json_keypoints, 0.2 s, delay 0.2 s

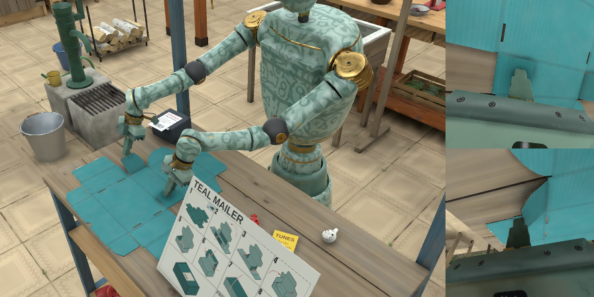R 709 -201 58, 37 2 -93, -12 99 -3, 0. L 678 42 24, 40 -15 -90, 9 -98 20, 0. Base. Camera 1126 1001 1001, -46 -65 -61, -81 58 -1
{"right": {"points": [664.4, -203.4, 169.7, 710.5, -210.7, 58.7, 708.0, -190.9, 58.2]}, "left": {"points": [629.3, 59.8, 131.9, 678.7, 32.2, 25.6, 676.9, 51.7, 21.5]}, "base": [0.0, 0.0, 0.000]}

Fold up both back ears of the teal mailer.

{"right": {"points": [660.1, -156.7, 174.6, 704.8, -152.4, 62.9, 701.9, -132.7, 64.3]}, "left": {"points": [630.4, 59.6, 124.0, 678.9, 31.8, 17.3, 677.0, 51.3, 13.3]}, "base": [0.0, 0.0, 0.001]}
